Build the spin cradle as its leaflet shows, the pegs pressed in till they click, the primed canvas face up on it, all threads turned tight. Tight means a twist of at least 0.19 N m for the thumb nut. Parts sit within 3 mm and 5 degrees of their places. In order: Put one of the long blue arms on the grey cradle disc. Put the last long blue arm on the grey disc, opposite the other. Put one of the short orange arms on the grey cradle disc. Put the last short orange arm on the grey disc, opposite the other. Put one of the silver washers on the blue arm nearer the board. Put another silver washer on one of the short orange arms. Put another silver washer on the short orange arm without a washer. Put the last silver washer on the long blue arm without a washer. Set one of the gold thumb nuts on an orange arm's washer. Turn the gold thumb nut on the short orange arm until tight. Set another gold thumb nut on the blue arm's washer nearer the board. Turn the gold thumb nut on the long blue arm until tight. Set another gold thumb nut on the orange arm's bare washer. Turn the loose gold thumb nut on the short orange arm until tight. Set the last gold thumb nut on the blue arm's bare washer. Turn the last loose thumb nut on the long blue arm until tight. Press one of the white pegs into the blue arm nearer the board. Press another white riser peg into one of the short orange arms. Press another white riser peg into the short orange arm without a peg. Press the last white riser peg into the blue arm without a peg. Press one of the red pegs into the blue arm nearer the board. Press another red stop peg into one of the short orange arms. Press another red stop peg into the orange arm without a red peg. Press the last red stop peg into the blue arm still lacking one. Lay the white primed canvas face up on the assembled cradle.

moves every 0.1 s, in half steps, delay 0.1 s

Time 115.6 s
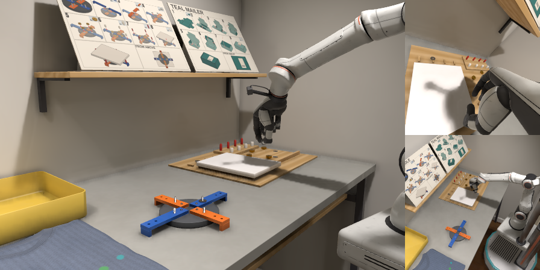C510 R559561557500600499486501599012t525543655i525590657m509561605r486557594l470556585e635462455

R562524606504516500500
R562524606504516500500
R563524605504516498500
R563524605504516498500
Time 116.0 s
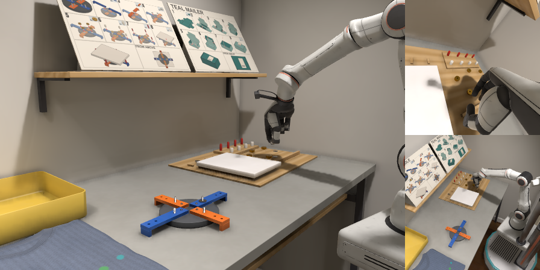C510 R574567583500600499499501600012t525543655i525590657m509561605r486557594l470556585e629465470

R554534589504512500500
R538546566503510501500
R523550540
R510542517504502498500
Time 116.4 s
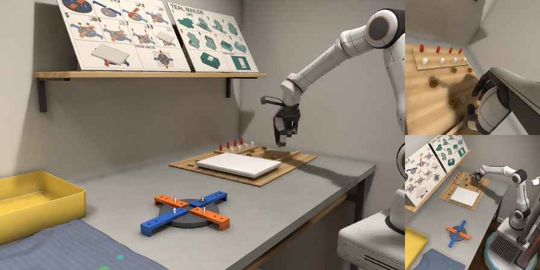C510 R584574600499600499507501600012t525543655i525590657m509561605r486557594l470556585e627469480

R502526504
hold
hold
hold
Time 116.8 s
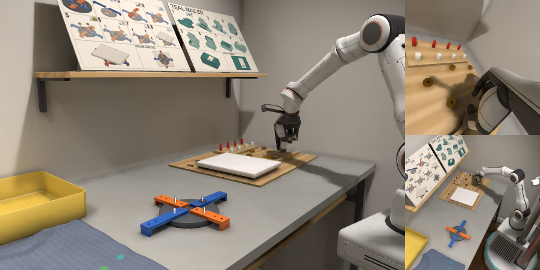C510 R586580602500600500508500600012t525543655i525590657m509561605r486557594l470556585e626471484

hold
hold
R499500498
hold
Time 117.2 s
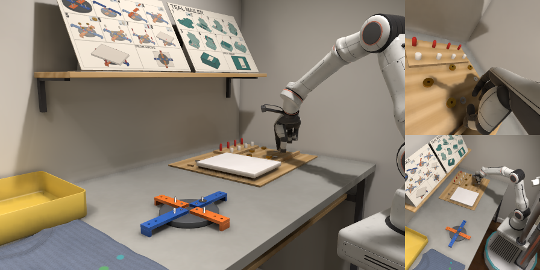C510 R585581602500600500508500600012t525543655i525590657m509561605r486557594l470556585e626471484

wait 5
R499500498
R495504498
R493506499
R493504499
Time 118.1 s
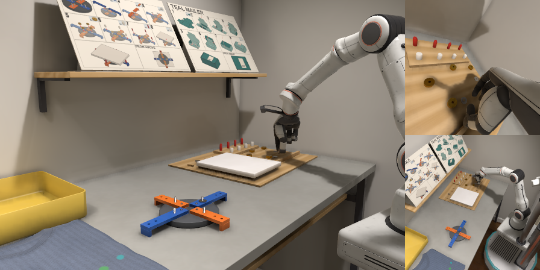C510 R584582602500600500508500600012t525543655i525590657m509561605r486557594l470556585e625471484

R493504499
R494506501
R494508501
R496506500
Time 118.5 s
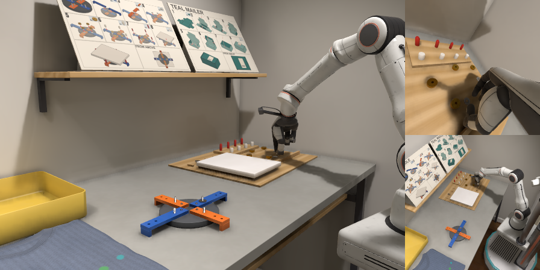C510 R583583602500600500508500600012t525543655i525590657m509561605r486557594l470556585e624472485

R496506500
R496508500500502500500
R496508500
R497508499
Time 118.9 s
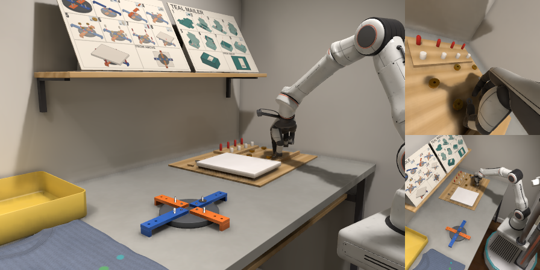C510 R581585603500600500509500600012t525543655i525590657m509561605r486557594l470556585e623473486

R499508498
R501510497
R501498497i500501500
R501496497i499501501
